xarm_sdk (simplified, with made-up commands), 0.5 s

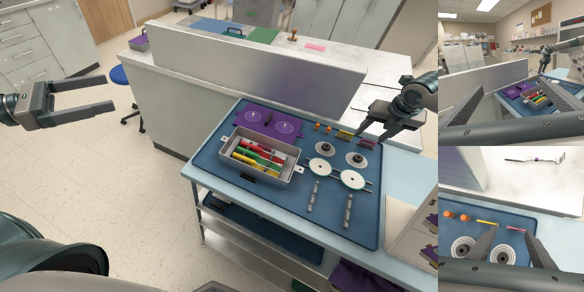R 783 -319 77, 35 -4 -93, -11 -99 0, 64. L 448 436 306, 72 -69 -7, -69 -72 4, 128. Base. Camera 128 26 602, 62 21 -76, 32 -95 0
right.set_servo_cartesian([782.5, -319.3, 76.6, 179.8, -20.8, -6.4])
right.set_gripper_position(423)
left.set_servo_cartesian([448.2, 436.5, 306.0, 147.9, -85.3, -11.6])
left.set_gripper_position(850)
base.move(0.0, 0.0, 0.0)

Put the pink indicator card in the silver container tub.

right.set_servo_cartesian([792.9, -336.5, 71.5, 179.8, -21.8, -10.4])
left.set_servo_cartesian([448.3, 436.3, 306.1, 148.4, -85.3, -12.1])
